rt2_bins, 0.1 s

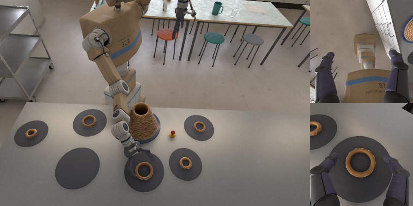R 552 -656 59, 70 -24 -67, -33 -94 0, 106, tips 0 -61 146, 0 61 146. L 398 70 413, 1 0 -100, 0 -100 0, 126, tips 0 75 146, 0 -74 147. Base. Camera 687 -969 994, -22 60 -77, 90 43 8

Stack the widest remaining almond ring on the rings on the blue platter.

0 129 128 120 128 128 128 40 128 128 128 128 128 128 128 128 128 128 128 128 0 128 128 128 128 128 128 128 128 128
